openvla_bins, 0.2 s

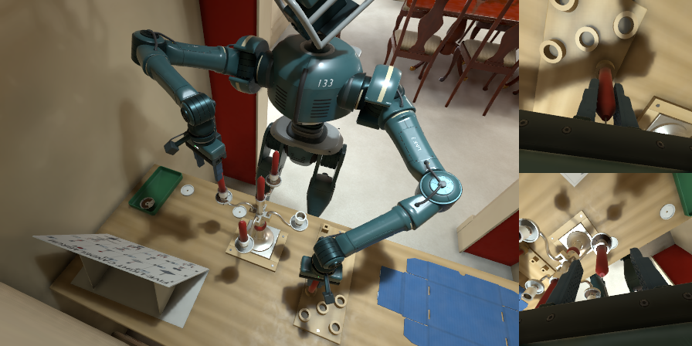R -142 -10 790, -2 64 77, -74 -53 42, 66. L 169 334 848, -1 65 76, -98 -17 12, 20. Base. Camera 961, 1 -64 -77

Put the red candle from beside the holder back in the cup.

128 128 128 128 128 128 154 128 114 112 128 130 131 32 128 128 128
